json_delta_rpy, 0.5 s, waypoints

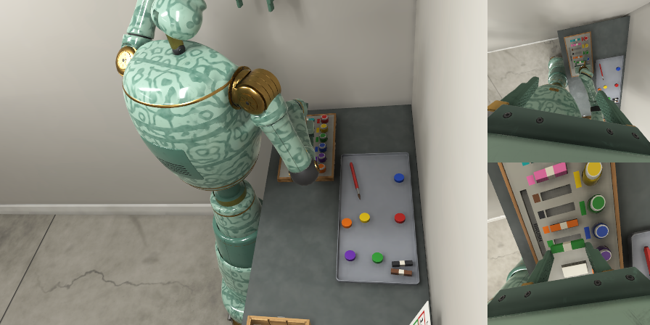R 299 -159 77, 15 7 -99, 40 -92 -1, 61. L 345 -47 637, 0 0 -100, 0 -100 0, 110. Base. Camera -741 -917 1390, 48 51 -72, 53 -82 -23

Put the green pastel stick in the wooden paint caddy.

{"right": {"position": {"x": 1.9, "y": 4.7, "z": -6.2}, "rotation": {"roll": 0.3, "pitch": -0.5, "yaw": 0.8}, "grip": 0.48}, "left": {"position": {"x": -0.1, "y": -0.1, "z": 0.0}}, "base": {"forward": 0.0, "left": 0.1, "turn_left": 0.0}}
